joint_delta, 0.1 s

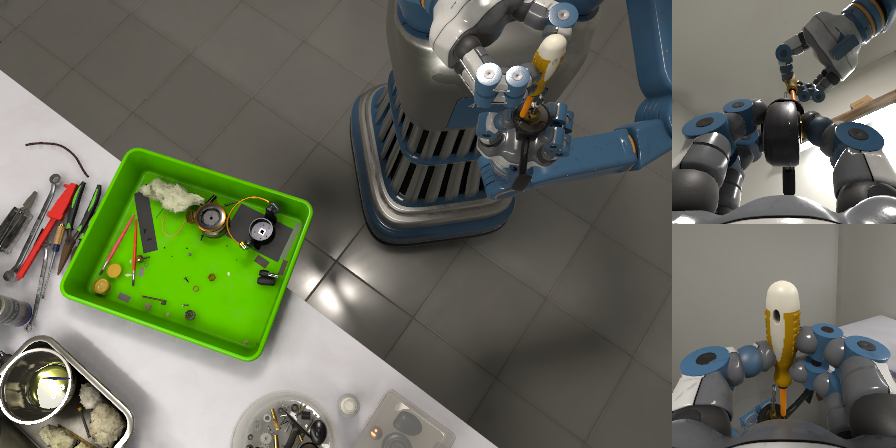R joints -35 -27 -30 135 108 20 -41, 422 -172 471, 86 51 1, 50 -84 -23, 11, tips 0 -18 107, 16 17 109, -15 15 108. L joints 22 107 66 100 71 78 -157, 407 -127 326, 10 -18 98, -34 -93 -14, 23, tips 0 23 115, 15 -22 117, -16 -22 117. Torso joints 85. Camera 687 -402 901, -31 4 -95, 14 99 0

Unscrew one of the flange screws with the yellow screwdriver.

R498497502498494495507489t500510492i500490494m499493495 L500500501500500500500485t500484491i489512493m510514492
